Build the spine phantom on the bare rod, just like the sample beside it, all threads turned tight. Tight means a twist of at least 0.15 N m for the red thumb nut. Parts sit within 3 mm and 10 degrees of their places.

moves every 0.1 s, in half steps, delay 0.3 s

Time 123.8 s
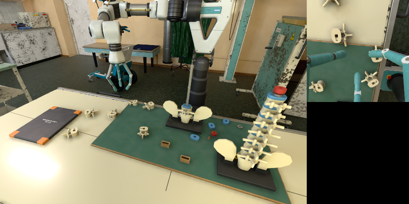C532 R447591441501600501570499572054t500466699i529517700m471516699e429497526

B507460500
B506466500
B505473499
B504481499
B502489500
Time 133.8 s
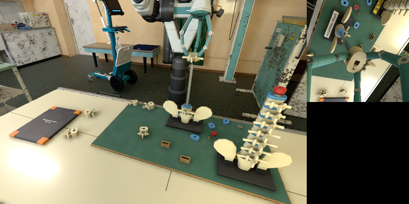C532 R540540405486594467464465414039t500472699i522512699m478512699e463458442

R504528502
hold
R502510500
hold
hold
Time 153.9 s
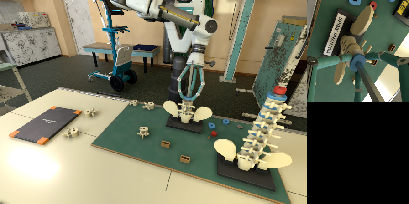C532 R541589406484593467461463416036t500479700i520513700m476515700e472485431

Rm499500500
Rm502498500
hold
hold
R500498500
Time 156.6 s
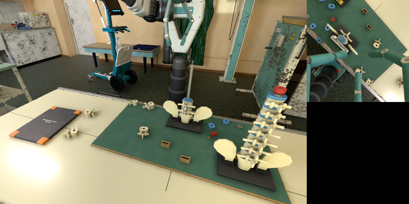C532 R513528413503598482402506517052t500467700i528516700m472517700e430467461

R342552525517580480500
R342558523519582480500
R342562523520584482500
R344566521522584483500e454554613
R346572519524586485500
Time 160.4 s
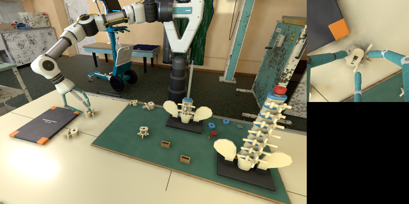C532 R402621429537592515585460535052t500467700i528516700m472517700e406517495

hold
Rt500503500i497498500m503498500
Rt500505500i495497500m505497500
Rt500505500
Rt500505500i495497500m505497500
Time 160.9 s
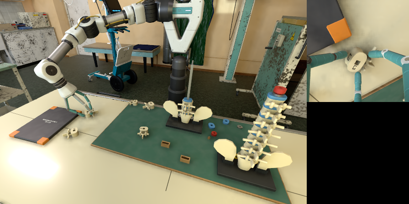C532 R403626429537592515585460535052t500468700i528516700m472517700e407519494

Rt500501500i495497500m505497500
Rt500502499i497498499m503498499
Rt500507498i492496497m508495497
Rt500512497i487493496m513492496
Rt500512497i486492495m515492495
hold
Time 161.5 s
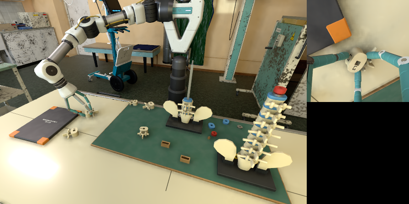C532 R403626430537592515585460535040t500473699i523513700m477513700e407519494

Ri487491496
Rt500511497i488491496m513491496
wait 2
R506476499498496500500
R511456495494488499500
R528440485484468500500
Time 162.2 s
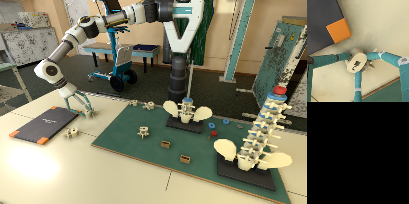C532 R403626430537592515585460535038t500474699i521513699m479513699e407519494

R547436478472446501500
R566436472464428500500
R575432467462420501500
R581430468462416501500
R585428466461414503500i488490496m512491496
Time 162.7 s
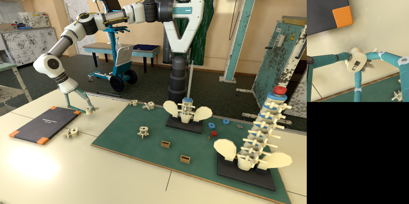C532 R410615425533594511570468564038t500474699i521513699m479513699e404513498

R589426467463414504500e495470507
R592426469463414506500e495470505
R596424470465414506500e498470500
R598424472467412508500
R600420472469412510500
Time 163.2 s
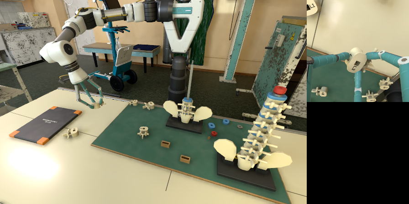C532 R424603419526596504526489596038t500474699i521512699m479513699e403507501

R604420472470412512500
R608418473470412512500
R612418475472410515500
R616416478474410515500
R620416478476410517500e516462450
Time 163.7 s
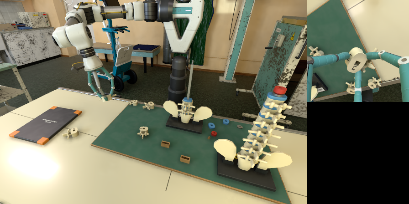C532 R444588412519598496465510593038t500474699i521512699m479513699e403501498

R623414481477412519500i489489496m511490496
R625414481479412522500
R631414484479412522500
R633414486481410524500
R636414489483410524500e553440416
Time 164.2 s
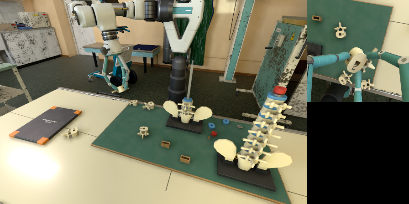C532 R467571407511599488416516552038t500473699i522512699m479512699e407493487

R638414491485410526500e563434411
R640416493484412528500e576432409
R640420495486412531500
R637426499488412531500
R635430500490412533500
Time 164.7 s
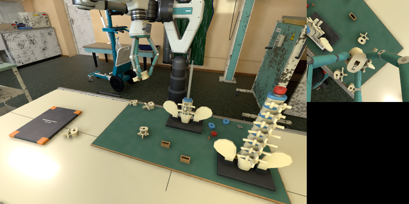C532 R493555404503598481400501491038t500473699i522512699m479512699e419481469

R631436502492414533500
R627442503492414535500
R618452504494414535500
R608460505494418535500
R588470505496430532500
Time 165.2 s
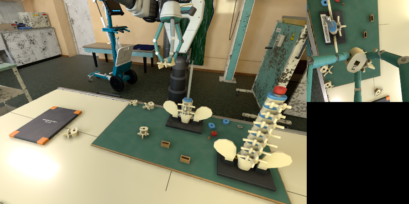C532 R519541403495596473426478436038t500473699i522511699m479512699e440469451

R566480504497446526500e567468476
R540488503498466516500
R520494502499482508500
hold
hold
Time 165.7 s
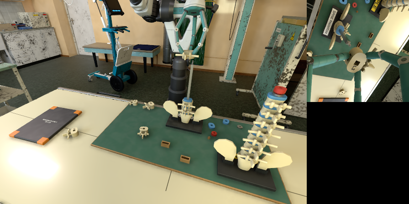C532 R536535403489594466468465412038t500473699i522511699m479512699e457461444

hold
Rm510490496
hold
hold
hold
hold
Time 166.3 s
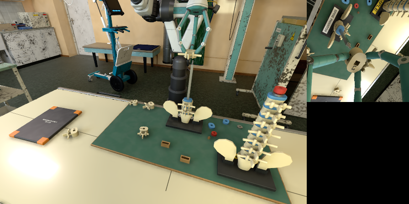C532 R536535403489593466471464411038t500473699i522511699m479512699e457460444

R515506508502500500500
R527512511
R529518512502498500500
R521520509
R511524505
R505528505i490490496m510492497
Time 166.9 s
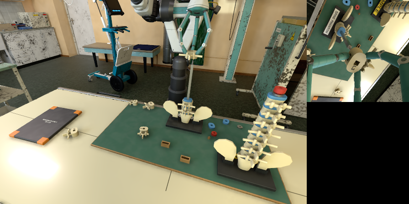C532 R539537404489594467471465411038t500473699i522511699m479511699e460461442

R504530502
R504530502
R502530500
R502528500
hold
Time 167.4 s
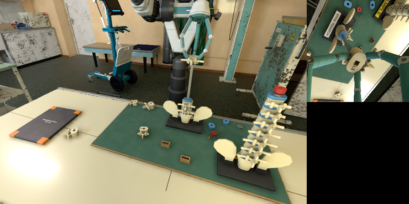C532 R540543405489594467472465411038t500473699i522511699m479511699e461464441

R502510500
hold
R502500502500500500500
hold
hold
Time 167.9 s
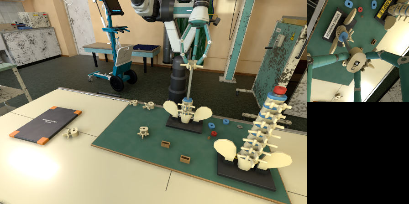C532 R540546405489594467472465411038t500472699i522511699m479511699e461466440

R504522502
R504546502
R504574502498500502500
R504588500m509491497
R504596502496500501500
R504600502
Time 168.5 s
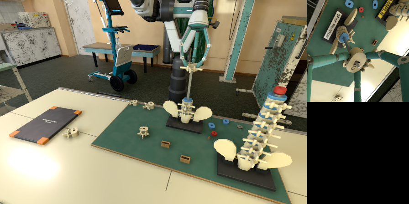C532 R540552405489594467472465411038t500473699i522511699m479511699e461469439

R502602502
R502602502498500500500
R502592502
R504580502
R504560502
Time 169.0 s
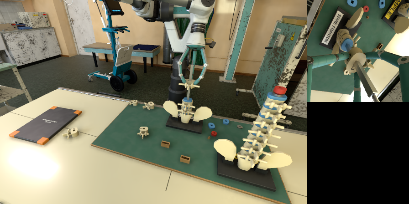C532 R540573405489593465472464411038t500472699i522511699m478511699e463479435

R504546502t500510498i493493498m507494498
R502526502t500503499i498497499m502498499
R502514502t500499500i501500500m499500500
Rt500498500i501500500m499500500
Rt500498500i501500500m498500500
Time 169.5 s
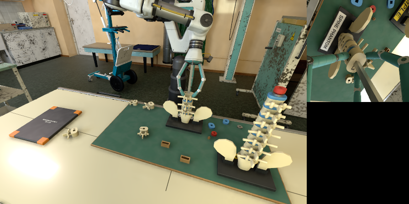C532 R540585405489593465472463411039t500472699i522511699m478511699e465487433

Rt500497500i502501500m497500500
Rt500495500i506503500m493503500
Rt500495500i507504500m491505500
Ri505504500m491506501
hold
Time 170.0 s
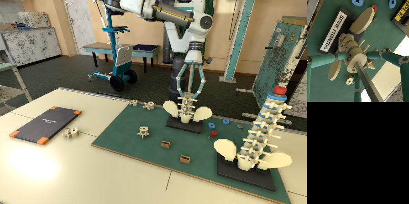C532 R540586405489593465472463411046t500468699i525513699m475513699e465487432

Ri502503500m496505501
Ri501503501
hold
Rm499502501
Rm500501501
